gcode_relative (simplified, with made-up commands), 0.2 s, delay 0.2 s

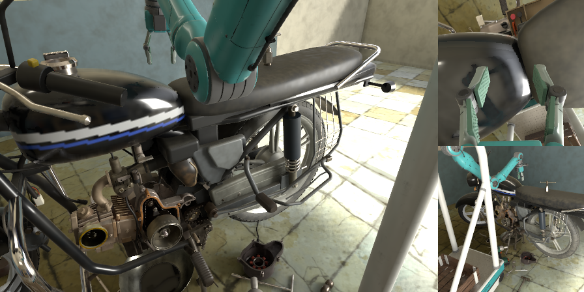R 970 -210 889, 19 -1 -98, -48 -87 -8, 56. Camera 257 211 1039, 65 -57 -49, -68 -73 -5

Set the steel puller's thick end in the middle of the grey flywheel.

G91 G1 X-17.8 Y-17.4 Z2.7 A4.2 B-6.0 C-15.4 S56.0
